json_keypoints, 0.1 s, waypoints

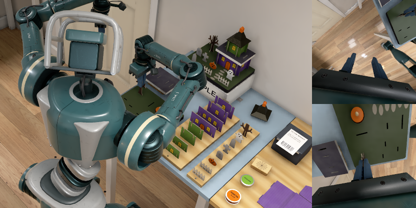R 456 84 67, 0 0 -100, -99 14 0, 3. L 470 314 198, 0 -1 -100, -82 -57 1, 48. Base. Camera -681 -666 1320, 61 36 -71, 58 -81 9
{"right": {"points": [455.1, 84.2, 186.8, 466.8, 82.4, 66.9, 444.5, 85.6, 66.8]}, "left": {"points": [470.3, 314.8, 318.2, 442.1, 294.6, 198.5, 497.5, 333.4, 198.0]}, "base": [0.0, 0.0, 0.000]}

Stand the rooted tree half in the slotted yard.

{"right": {"points": [455.0, 83.3, 185.7, 473.2, 81.2, 65.8, 438.1, 86.3, 65.6]}, "left": {"points": [470.3, 314.3, 317.6, 442.6, 294.5, 197.6, 498.3, 333.0, 197.5]}, "base": [-0.3, 0.7, -0.001]}
